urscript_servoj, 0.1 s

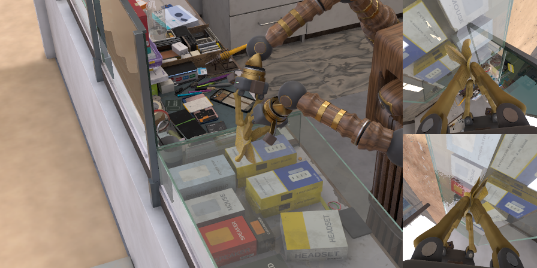R joints 145 -15 1 84 -128 39 65, 601 -50 249, 41 41 -82, -90 6 -42, 4. L joints 100 22 97 77 -86 -66 -43, 606 11 249, 35 -47 -81, 91 -5 42, 4. Torso joints 319. Camera 1174 1350 1365, -24 -76 -61, -94 34 -5
servoj([2.5388, -0.2629, 0.0125, 1.4647, -2.2359, 0.6836, 1.1291]) # right
rq_move(246) # right
servoj([1.7388, 0.3828, 1.6898, 1.3374, -1.5024, -1.1517, -0.7579]) # left
rq_move(245) # left
set_torso([0.319])

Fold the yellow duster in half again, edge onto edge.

servoj([2.5380, -0.2609, 0.0134, 1.4654, -2.2342, 0.6818, 1.1270]) # right
rq_move(255) # right
servoj([1.7399, 0.3846, 1.6898, 1.3389, -1.5024, -1.1521, -0.7577]) # left
rq_move(242) # left
